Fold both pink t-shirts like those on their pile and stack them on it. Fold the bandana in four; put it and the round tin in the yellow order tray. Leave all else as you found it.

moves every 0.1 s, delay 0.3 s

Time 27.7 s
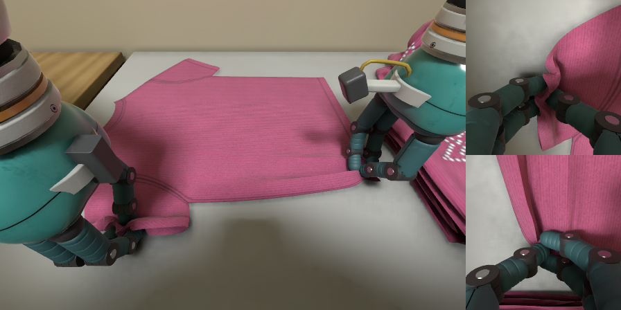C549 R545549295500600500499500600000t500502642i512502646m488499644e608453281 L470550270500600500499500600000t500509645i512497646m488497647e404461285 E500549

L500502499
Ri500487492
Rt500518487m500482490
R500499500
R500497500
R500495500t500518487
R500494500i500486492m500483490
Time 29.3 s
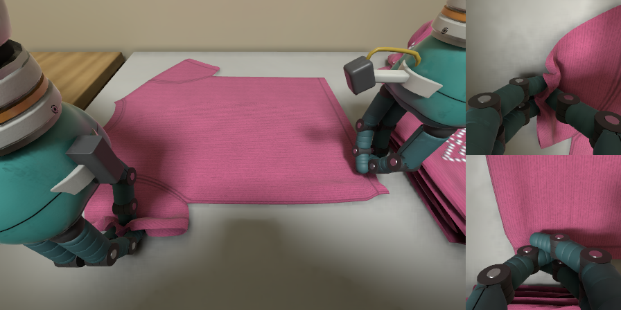C549 R546547294500600500499500600000t500505642i512497644m488498644e609452280 L470550270500600500499500600000t500509645i512497647m488497647e404461285 E500549

R499500496502500500500t500467504i500532503m500528503
R499500495502501500500t500469505i500532505m500527504
R499500495502501500500t500477502i500521502m500521502
R499500494502500500500t500490500
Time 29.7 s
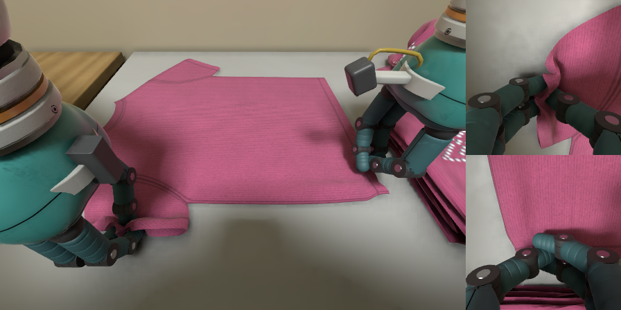C549 R545547294500600501499499600000t500500640i512502643m488503643e609452280 L470550270500600500499500600000t500509645i512497647m488497647e404461285 E500549

R499500494503500500500i500503500m500506500
R499500494
R499500494502500500500
R499500495503500500500
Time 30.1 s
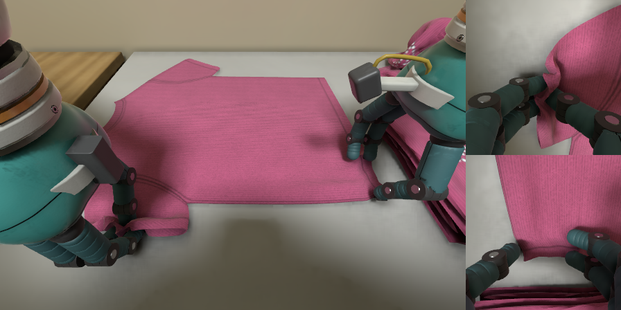C549 R545547291500600505500495600045t500468645i512531647m488530647e609452279 L470550270500600500499500600000t500509645i512497647m488497647e404461285 E500549

R499500495t500501501m500499500
R499500495502500500500
R499500496t500501500
hold
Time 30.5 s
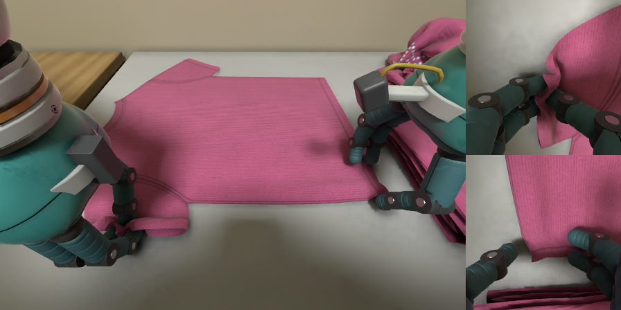C549 R545547289500600509500491600047t500467645i512531647m488531647e610453279 L470550270500600500499500600000t500509645i512497647m488497647e404461285 E500549

hold
hold
R497502501
R495504501501499499500
R494505502
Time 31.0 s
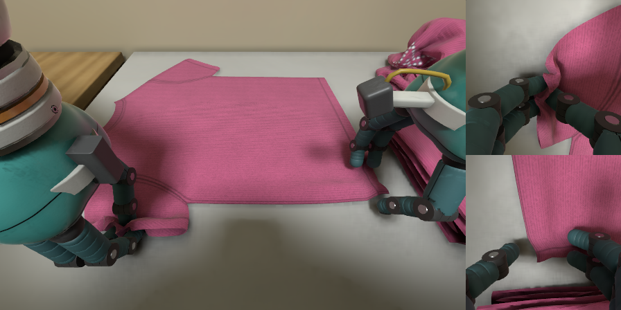C549 R544546288500599510500490599045t500468645i512531647m488530647e610453279 L470550270500600500499500600000t500509645i512497647m488497647e404461285 E500549

R495505502
hold
hold
R500500500
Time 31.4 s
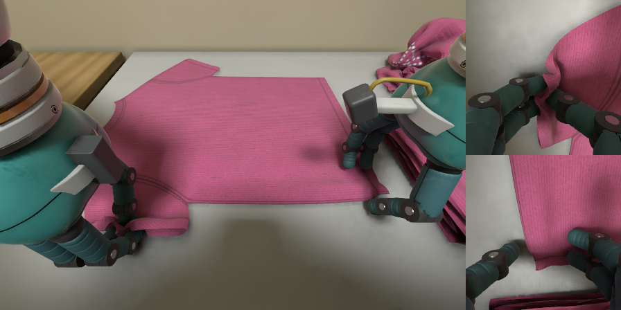C549 R542548288500599511499489599045t500468645i512531647m488530647e608455281 L470550270500600500499500600000t500509645i512497647m488497647e404461285 E500549

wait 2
R500502500
R500503501
R500503501
R500503501
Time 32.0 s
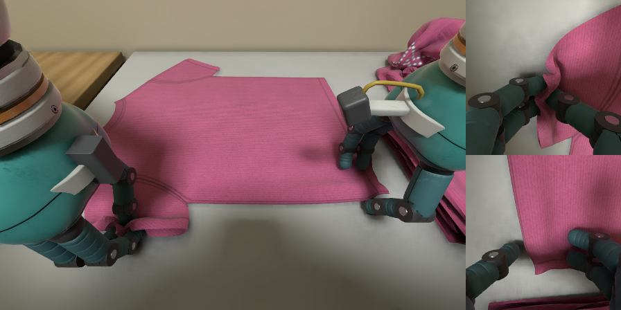C549 R542549289500599511499489599045t500468645i512531647m488530647e607455281 L470550270500600500499500600000t500509645i512497647m488497647e404461285 E500549

hold
Rt500500501
hold
hold
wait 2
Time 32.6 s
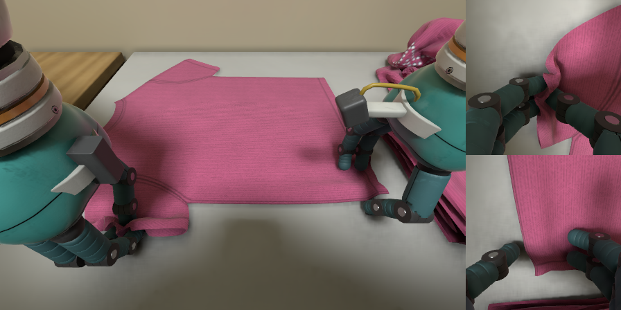C549 R542549289500599510499490599045t500469645i512531647m488530647e607456281 L470550270500600500499500600000t500509645i512497647m488498647e404461285 E500549

R500502501
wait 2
Rt500505501i500494500m500494500
R500502502t500505500
R500502503t500505500i500494500m500494500
R500503504t500506500i500494500m500494500
R500502504t500505500i500494500m500494500
Rt500505500i500494500m500494500
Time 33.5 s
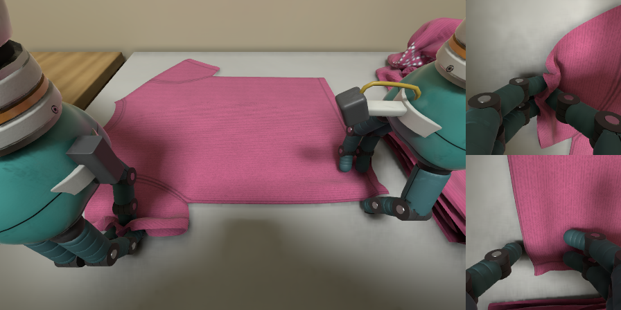C549 R542549289500599510499490599038t500471646i512526647m488526647e607456282 L470550270500600500499500600000t500509645i512497647m488498647e404461285 E500549

R501502503t500505500i500494500m500494500
R501502503t500505500i500494500m500494500
R501502504t500505500i500494500m500494500
R500503504t500505500i500494500m500494500
